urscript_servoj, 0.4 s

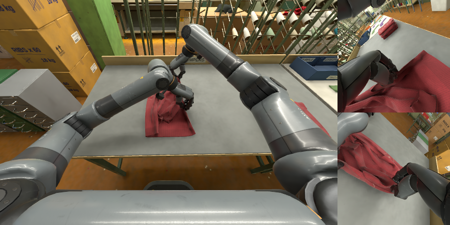R joints 73 30 -46 63 90 -86 -49, 665 -56 83, 0 -16 -99, -2 99 -16, 0, tips 16 46 120, 24 58 124, 6 58 124, -13 53 121. L joints 50 33 -46 113 74 -73 -14, 479 -74 54, -1 -5 -100, -3 100 -4, 0, tips 17 -46 121, 24 -58 125, 6 -56 124, -13 -50 121. Torso joints 535. Base. Head 0 53. Camera 124 0 482, 60 0 -80, 0 -100 0
servoj([1.2710, 0.5278, -0.8096, 1.0960, 1.5734, -1.4986, -0.8601]) # right
rq_move(255) # right
set_thumb([0.016, 0.046, 0.120]) # right
set_index([0.024, 0.058, 0.124]) # right
set_middle([0.006, 0.058, 0.124]) # right
set_ring([-0.013, 0.053, 0.121]) # right
servoj([0.8662, 0.5766, -0.8039, 1.9683, 1.2977, -1.2747, -0.2482]) # left
rq_move(255) # left
set_thumb([0.017, -0.046, 0.121]) # left
set_index([0.024, -0.058, 0.125]) # left
set_middle([0.006, -0.056, 0.124]) # left
set_ring([-0.013, -0.050, 0.121]) # left
set_torso([0.535])
set_base([0.000, 0.000, 0.0000])
set_head([-0.0005, 0.9252])

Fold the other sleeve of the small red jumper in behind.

servoj([1.2874, 0.5017, -0.8244, 1.0682, 1.5563, -1.4918, -0.8593]) # right
set_thumb([0.021, 0.072, 0.105]) # right
set_index([0.023, 0.037, 0.115]) # right
set_middle([0.006, 0.047, 0.119]) # right
set_ring([-0.013, 0.054, 0.121]) # right
servoj([0.8292, 0.6249, -0.7625, 2.0182, 1.3282, -1.2745, -0.2659]) # left
set_thumb([0.022, -0.074, 0.104]) # left
set_index([0.022, -0.033, 0.114]) # left
set_middle([0.006, -0.045, 0.119]) # left
set_ring([-0.013, -0.051, 0.121]) # left
set_base([0.000, 0.000, 0.0002])
